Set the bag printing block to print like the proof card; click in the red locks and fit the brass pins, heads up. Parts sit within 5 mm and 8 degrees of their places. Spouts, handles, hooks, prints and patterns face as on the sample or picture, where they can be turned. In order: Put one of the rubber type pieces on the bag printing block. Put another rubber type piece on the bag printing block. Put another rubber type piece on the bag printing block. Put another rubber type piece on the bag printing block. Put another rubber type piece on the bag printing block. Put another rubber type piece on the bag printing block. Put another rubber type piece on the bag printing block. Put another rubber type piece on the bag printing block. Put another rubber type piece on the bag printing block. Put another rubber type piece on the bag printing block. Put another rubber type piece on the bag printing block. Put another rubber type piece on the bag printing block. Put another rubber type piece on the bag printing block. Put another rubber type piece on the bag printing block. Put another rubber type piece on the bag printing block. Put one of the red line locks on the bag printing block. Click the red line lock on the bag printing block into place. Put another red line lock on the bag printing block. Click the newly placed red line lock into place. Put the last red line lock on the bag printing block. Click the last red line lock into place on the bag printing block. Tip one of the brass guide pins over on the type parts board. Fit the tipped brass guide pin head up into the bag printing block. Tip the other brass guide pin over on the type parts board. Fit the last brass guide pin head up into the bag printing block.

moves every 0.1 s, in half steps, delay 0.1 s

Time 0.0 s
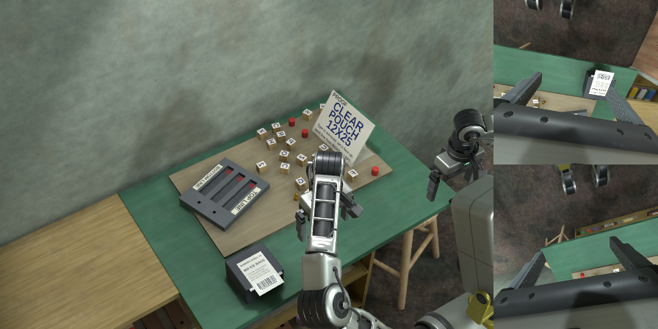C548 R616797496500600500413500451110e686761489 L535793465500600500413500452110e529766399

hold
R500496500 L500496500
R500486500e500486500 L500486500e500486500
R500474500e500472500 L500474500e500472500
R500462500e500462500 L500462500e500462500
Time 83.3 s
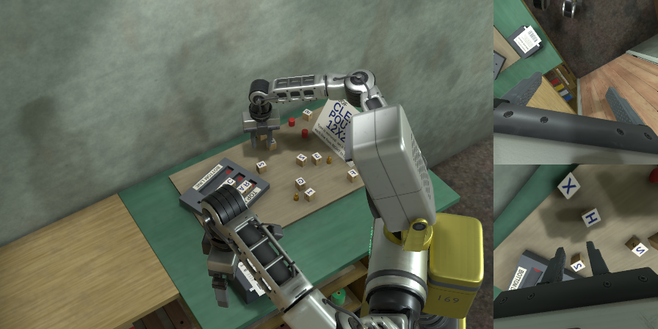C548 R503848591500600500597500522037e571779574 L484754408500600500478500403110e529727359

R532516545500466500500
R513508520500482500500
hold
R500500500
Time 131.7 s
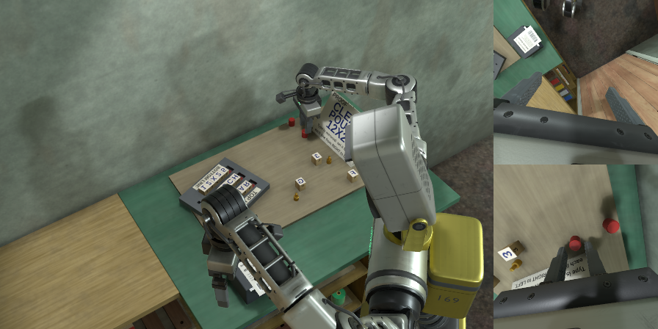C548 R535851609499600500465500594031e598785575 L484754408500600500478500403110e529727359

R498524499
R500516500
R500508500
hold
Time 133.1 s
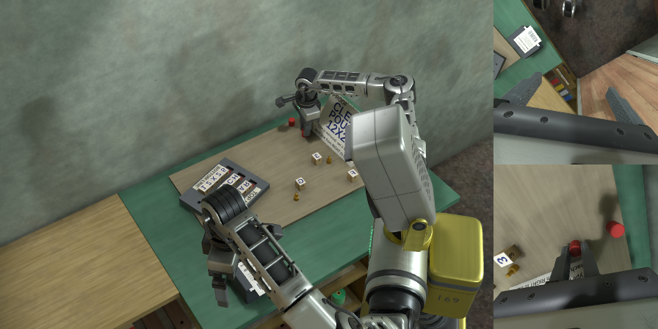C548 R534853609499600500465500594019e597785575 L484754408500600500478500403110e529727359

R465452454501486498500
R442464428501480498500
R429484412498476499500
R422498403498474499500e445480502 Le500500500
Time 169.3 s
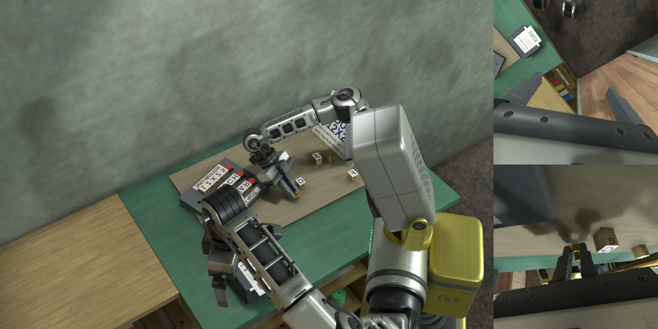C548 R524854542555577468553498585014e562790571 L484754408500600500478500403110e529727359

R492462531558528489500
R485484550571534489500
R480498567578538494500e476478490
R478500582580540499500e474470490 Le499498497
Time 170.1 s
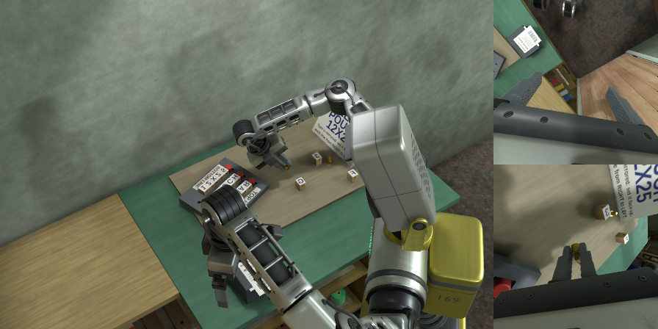C548 R517847569554581523582443508014e555780568 L484754408500600500478500403110e529727359

R483518588576536530500
R481528585574534536500
R483536575566530539500
R485536559558524538500
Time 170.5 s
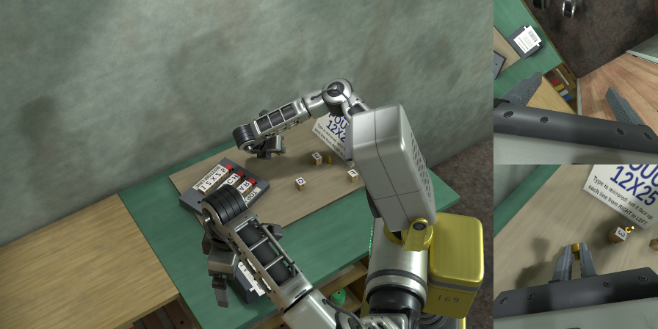C548 R514851586547573550588467465014e554782567 L484754408500600500478500403110e529727359

R491528533538516528500
R497518514519508516500
R499512504
R500508500502500501512
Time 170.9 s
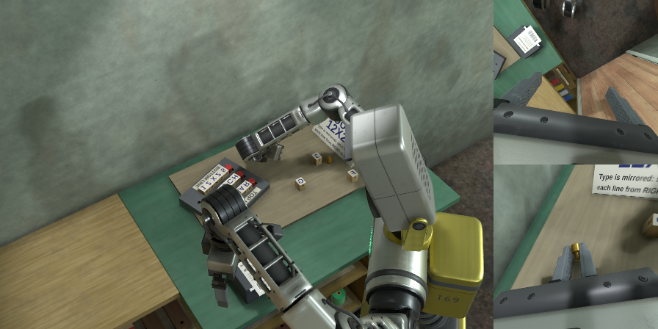C548 R512856594540565565585499448014e552786567 L484754408500600500478500403110e529727359

R501504498
R501502498
hold
hold
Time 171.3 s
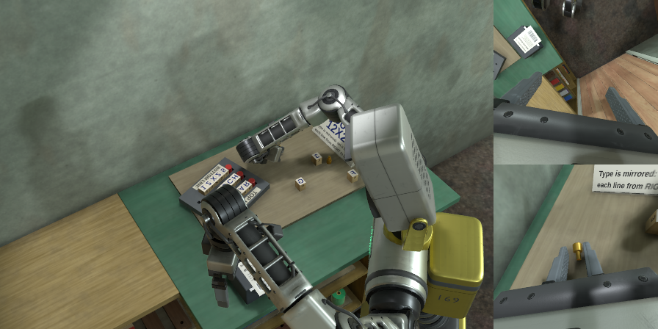C548 R512858594540564566585500448026e552786566 L484754408500600500478500403110e529727359

hold
R500500500488500508500
R501500503474500518500
R503498503452500528500
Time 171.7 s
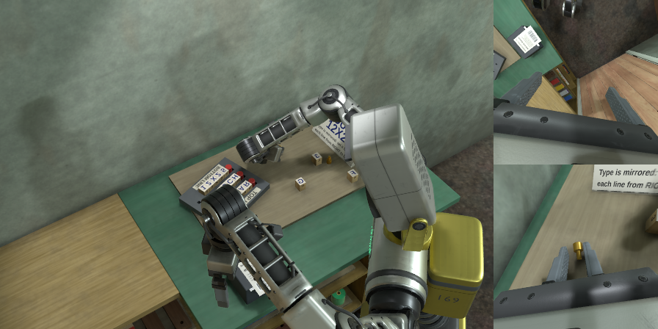C548 R512858594537569561585500448026e556785569 L484754408500600500478500403110e529727359

R502498501433500538500
R502498501424500545500
R500498500423500547500
R500500500421500546500
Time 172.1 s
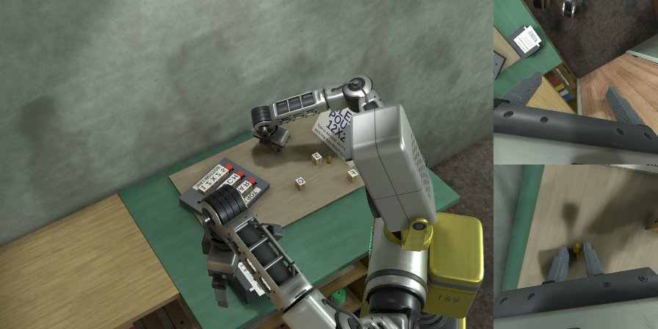C548 R512857595517595527585499448026e571784574 L484754408500600500478500403110e529727359

R500502500421500546500
R502502501423500547500
R500500500429500545500
R497498501445500536500
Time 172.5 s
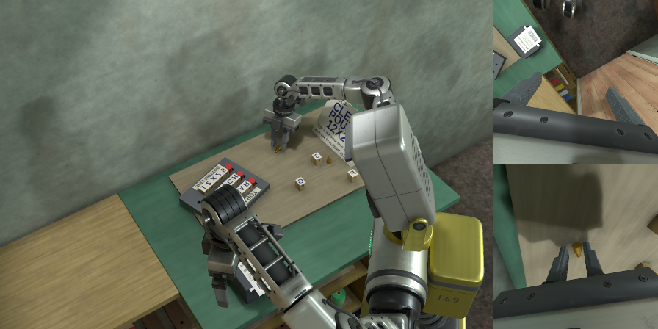C548 R513858595484594471585499448026e582787575 L484754408500600500478500403110e529727359

R496498500463500524500
R498498499480500512500
R499500497
hold
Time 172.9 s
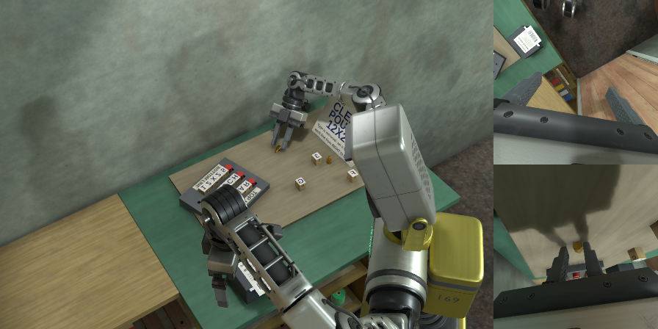C548 R512857595467577445585500448026e576793574 L484754408500600500478500403110e529727359

hold
R504504500
R508506501500502500474
hold
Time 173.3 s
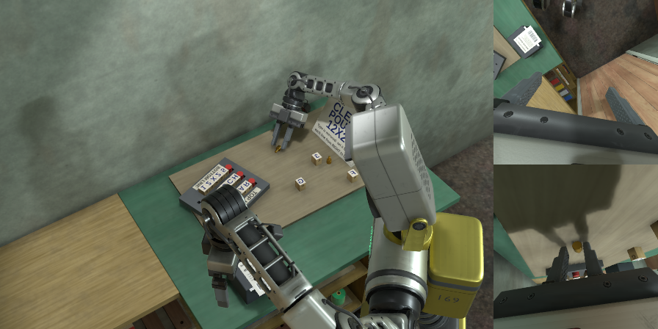C548 R512858595467577445585500448026e577793574 L484754408500600500478500403110e529727359

hold
R501500498
hold
hold
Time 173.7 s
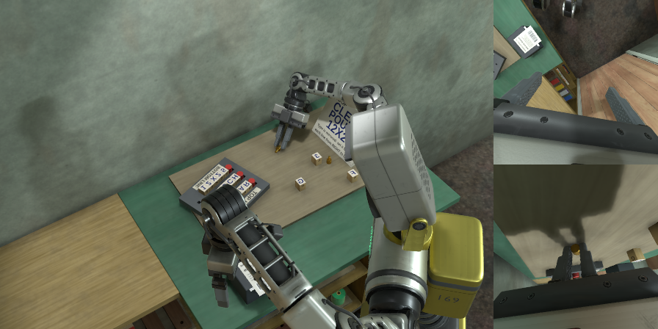C548 R513858595466577445585500447014e578793574 L484754408500600500478500403110e529727359

hold
R496486494
R489468485502498501500
R477448465507498503500
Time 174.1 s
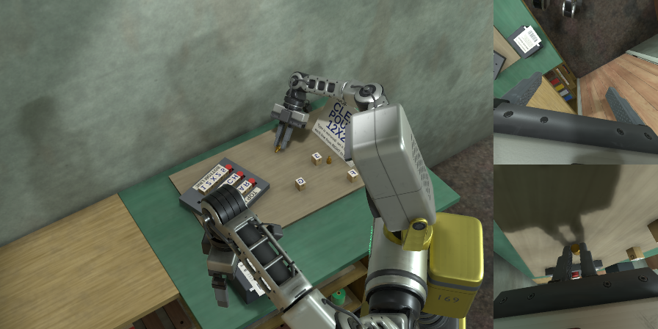C548 R513856594467577445585500448014e578792575 L484754408500600500478500403110e529727359

R467434446513496505500
R464438428522494509500
R465458415532492511500
R467472405541488512500
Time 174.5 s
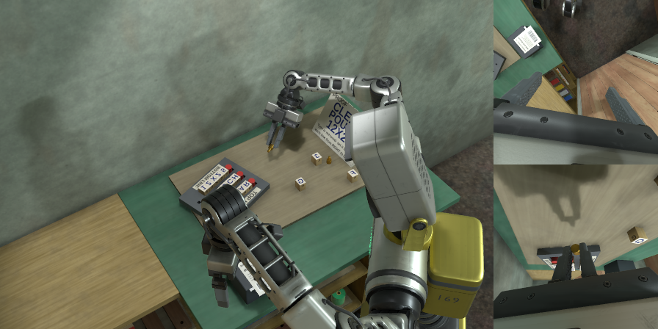C548 R505844579464583458587513452014e591786576 L484754408500600500478500403110e529727359

R465486392547484512500
R466496384551482512500
R466502379555482509500
R466502379556482505500e427492499 Le500500500
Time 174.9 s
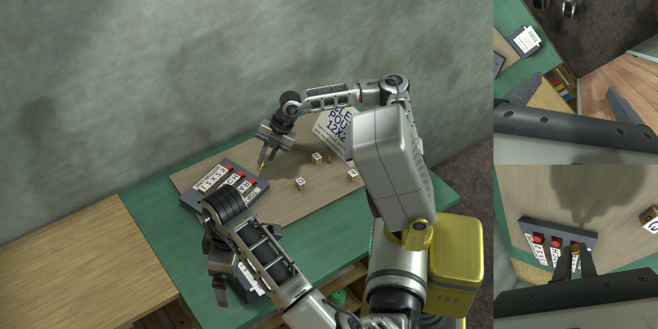C548 R499842559461590482589532469014e593785575 L484754408500600500478500403110e529727359

R460500383555482502500e389488493
R451498390556482499500e352486476
R435500399556482494500e324486450
R416498418554482493500
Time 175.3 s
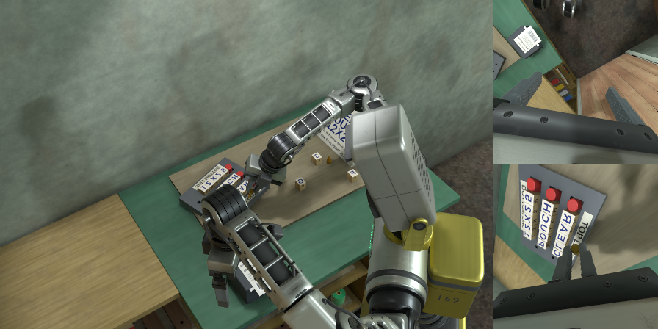C548 R487842532462590519592539501014e561782570 L484754408500600500478500403110e529727359

R394496452554482489500
R382498488555484487500
R381502524553484485500
R391510547552486482500e423500412
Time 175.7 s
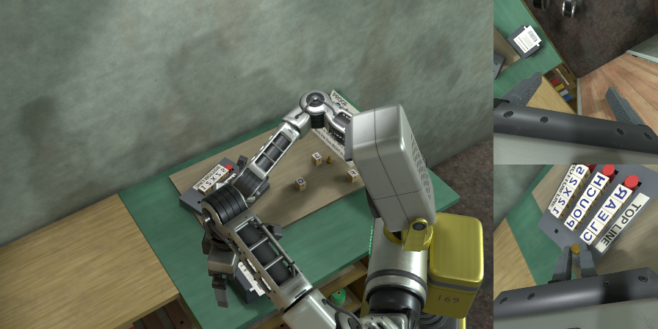C548 R464842528466580549594525525014e532781551 L484754408500600500478500403110e529727359

R420520550549488479500
R448524540544490481500
R476524523529492486500
R494516510516496491500
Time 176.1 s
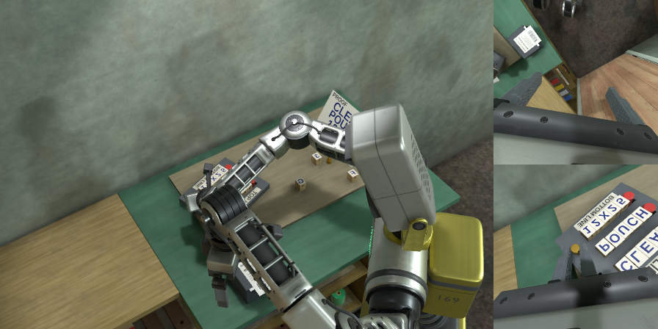C548 R451846536472566570593503535014e522784536 L484754408500600500478500403110e529727359

hold
hold
hold
R500502500
R502506501
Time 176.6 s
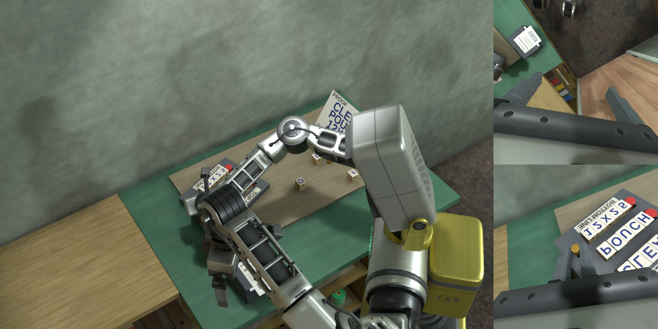C548 R451847536472564571593500536014e522785535 L484754408500600500478500403110e529727359

R502510501
R502510501
R502510501
R502512501
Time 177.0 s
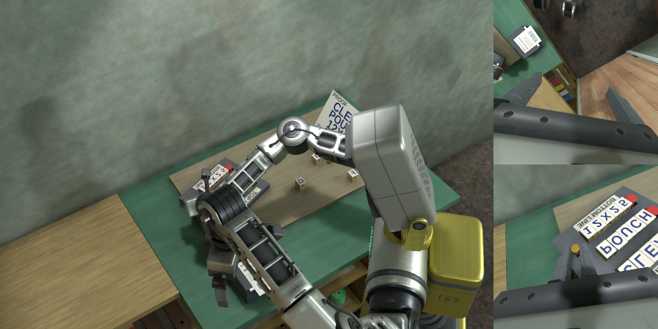C548 R451848536472564571593501536014e522786535 L484754408500600500478500403110e529727359

R502516501
R502514501
R502516501
R501518503
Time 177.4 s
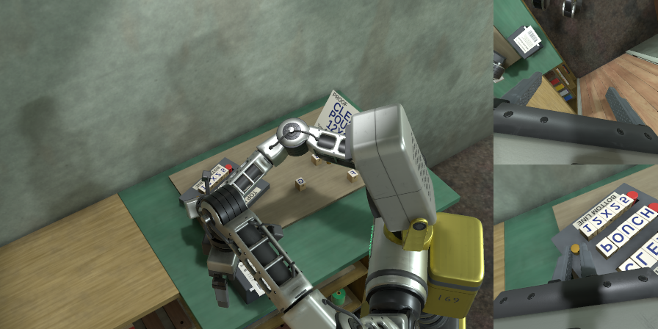C548 R452850536472564572593501536014e522786535 L484754408500600500478500403110e529727359

R501520503
R501520503
R501520503
R501522503
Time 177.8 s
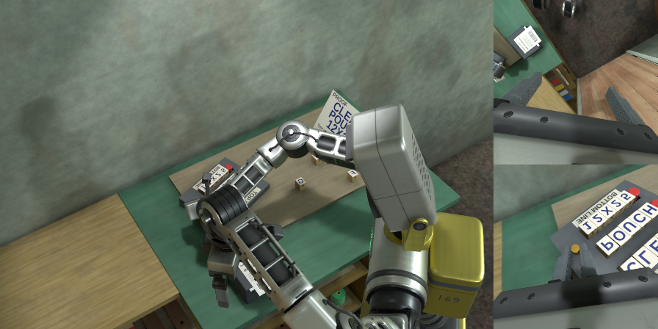C548 R452852536472564572593501536014e521788534 L485754408500600500478500403110e529727359

R501526503
R501528503
R499504502498500499500
hold
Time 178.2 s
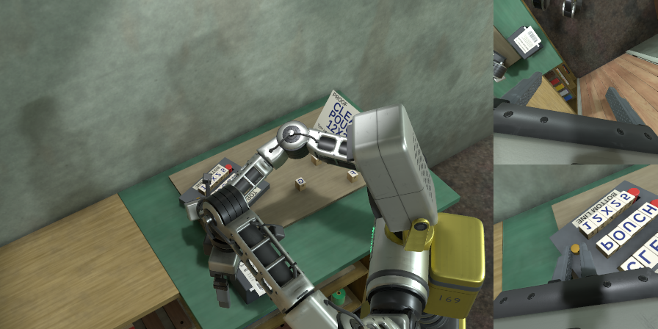C548 R452852536472563572593501536014e521788534 L485754408500600500478500403110e529727359

R499504502499500497500
hold
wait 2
R501502503498500499500
R501502503498500499510
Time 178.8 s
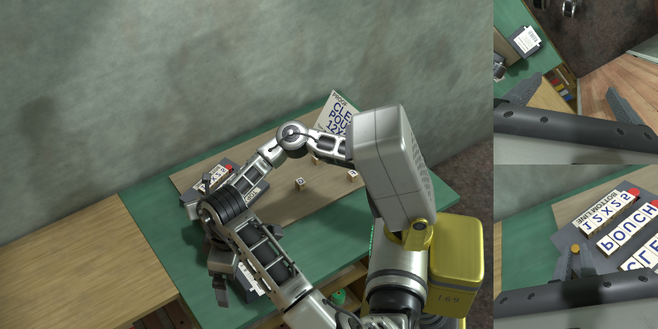C548 R451852536472564572593500536014e521788534 L484754408500600500478500403110e529727359

R502502501498500499508
hold
hold
hold
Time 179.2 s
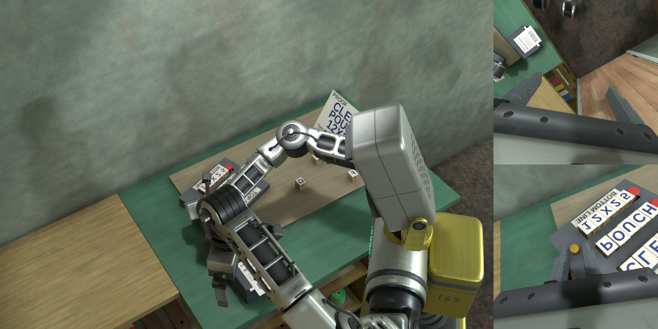C548 R452852536472564571593500536022e521788535 L484754408500600500478500403110e529727359

hold
R500486500503494493500
R502472501504488484500
R506458502508476469500
R515454506513464451504
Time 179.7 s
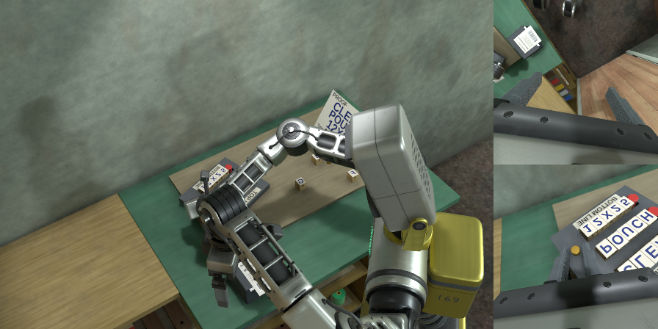C548 R452849536473565571592495540022e522786535 L484754408500600500478500403110e529727359

R538468517516456442500
R568488529516452438500
R594498539515450435500
R611500546513450434500
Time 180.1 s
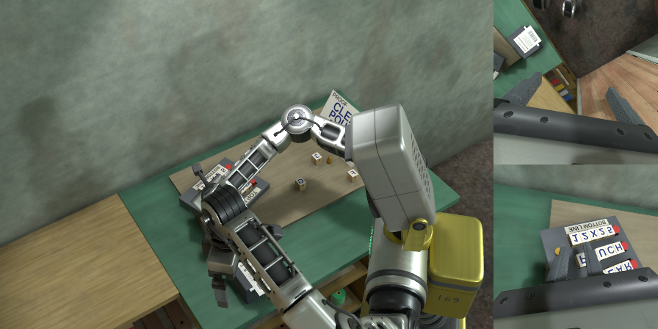C548 R463842541478568570560453564026e528776545 L484754408500600500478500403110e529727359

R621502548510450435500
R623502548510450435500e573464565
R621502548510448435500e581482566
R622502546508448436500e590498566
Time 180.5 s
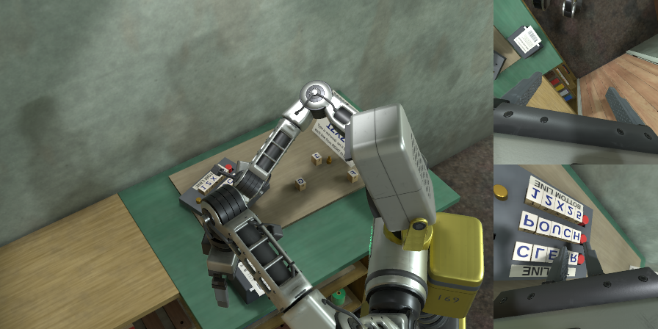C548 R488843551485571569505431572026e544770559 L484754408500600500478500403110e529727359

R621502548506448436500e603512566
R621500548506446436500e614524560
R620500550503446437500e629538553
R619504551503446439500e641548541
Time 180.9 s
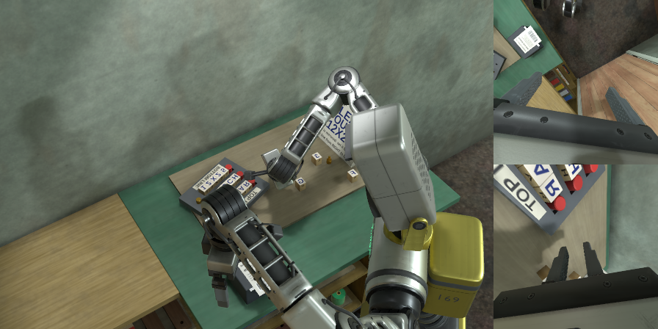C548 R510843559490573568453437562026e561772570 L484754408500600500478500403110e529727359

R617510553501444438500e652560528
R617516553501444438500e659560507
R612524555500446440500e651546489
R598528552499448444500e632532475
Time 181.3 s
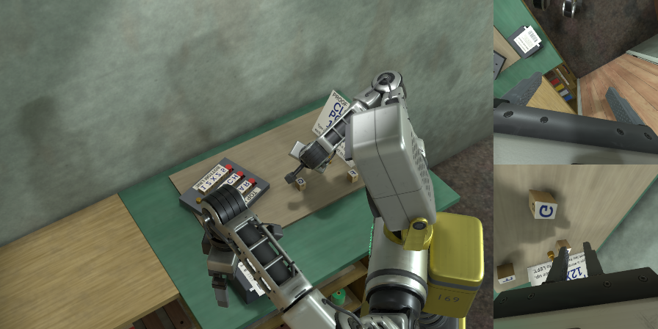C548 R539845572497576565408472528026e602786574 L484754408500600500478500403110e529727359

R574524540500460457500e594512475
R548516525498474471500e559504480
R521508513500486485500
hold
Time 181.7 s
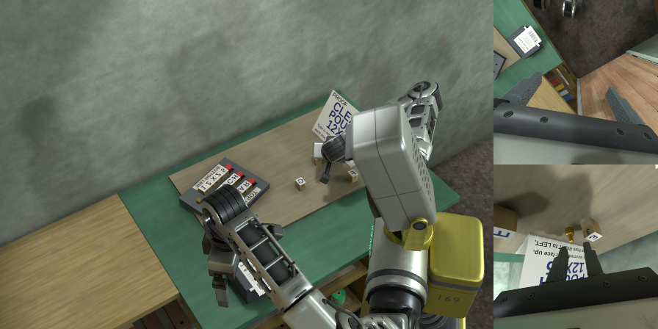C548 R552849579501577564400498504026e615788570 L484754408500600500478500403110e529727359

hold
hold
R499512497
R498524495e479490509
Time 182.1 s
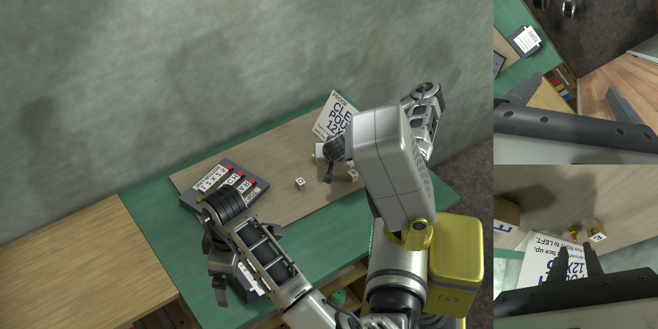C548 R553850579502576564400500502026e615788570 L484754408500600500478500403110e529727359

R500532496
R501536498
R501544498
R503548499491498494474
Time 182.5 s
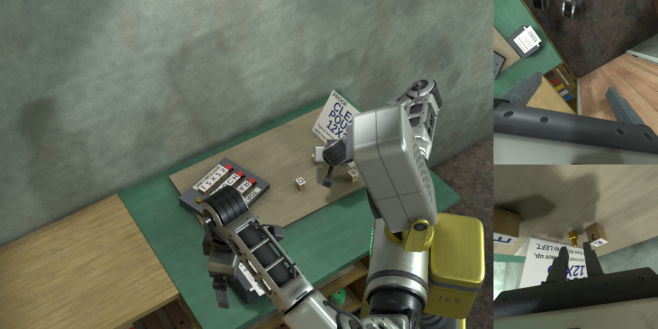C548 R552852579501574567400498503026e613787571 L485754407500600501478500403110e529727359

R503548499
hold
hold
hold
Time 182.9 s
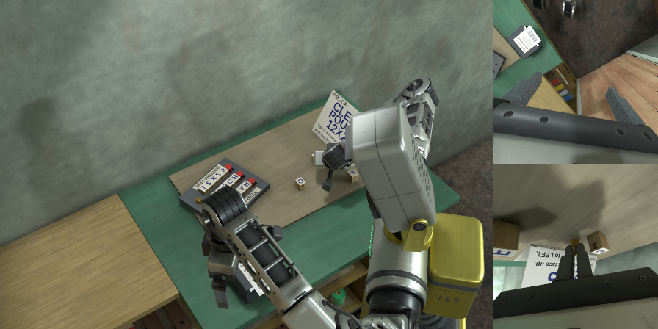C548 R552856578501574567400499503006e611787572 L484754407500600500478500403110e529727359

hold
R502512501
R500504500
hold
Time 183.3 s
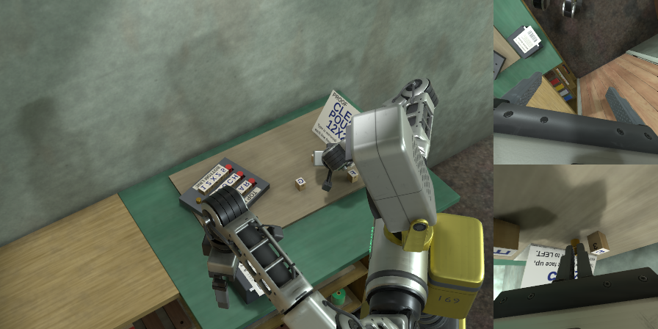C548 R552856578502575566400500502006e611787572 L484754407500600500478500403110e529727359

R500504500496500500520
hold
hold
hold
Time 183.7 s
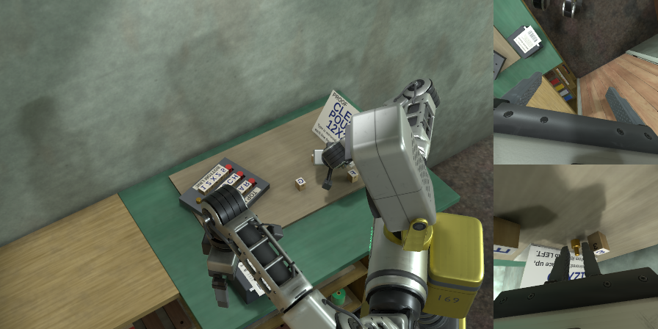C548 R552856579502577564400500502026e612787572 L484754408500600500478500403110e529727359

hold
hold
R499506502
R500512506
R500512506
